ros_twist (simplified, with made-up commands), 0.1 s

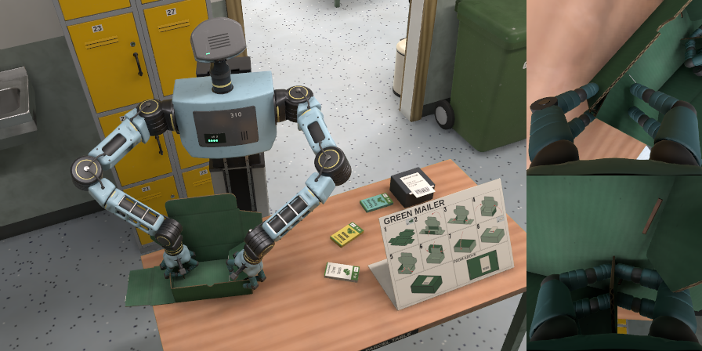R 352 -199 811, -11 0 -99, 35 -94 -4, 0, tips 19 -7 108, 19 6 108, -19 7 102, -19 -5 101. L 439 10 867, -20 -32 -93, -62 -69 37, 38, tips 19 27 123, 19 -27 123, -19 -28 123, -19 28 124. Base. Camera 1525 137 2223, -76 -2 -65, 4 100 -8

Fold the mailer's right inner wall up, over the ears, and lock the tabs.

right_twist: {linear: {x: 0.000, y: 0.000, z: 0.000}, angular: {x: 0.00, y: 0.00, z: 0.00}}
right_gripper: {position: 0.000}
right_thumb: {thumb_x: 0.000, thumb_y: 0.000, thumb_z: 0.000}
right_index: {index_x: 0.000, index_y: 0.000, index_z: 0.000}
right_middle: {middle_x: 0.000, middle_y: 0.000, middle_z: 0.000}
right_ring: {ring_x: 0.000, ring_y: 0.000, ring_z: 0.000}
left_twist: {linear: {x: -0.001, y: 0.008, z: -0.044}, angular: {x: 0.29, y: -0.14, z: 0.02}}
left_gripper: {position: 0.033}
left_thumb: {thumb_x: 0.000, thumb_y: 0.000, thumb_z: 0.000}
left_index: {index_x: 0.000, index_y: 0.000, index_z: 0.000}
left_middle: {middle_x: 0.000, middle_y: 0.000, middle_z: 0.000}
left_ring: {ring_x: 0.000, ring_y: 0.000, ring_z: 0.000}
cmd_vel: {linear: {x: 0.000, y: 0.000}, angular: {z: 0.00}}
